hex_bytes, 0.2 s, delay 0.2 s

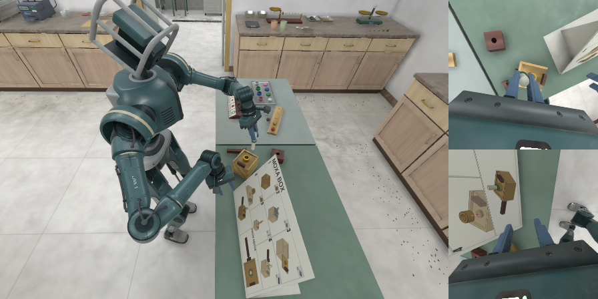R 28 786 482, 31 95 -3, -92 30 -24, 44. L 158 682 710, 31 93 -21, -57 1 -82, 16. Base. Camera 894, 2 74 67, 100 -2 0

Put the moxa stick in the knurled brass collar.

8008008008008008009887A386F7F58248057E1E38800800800
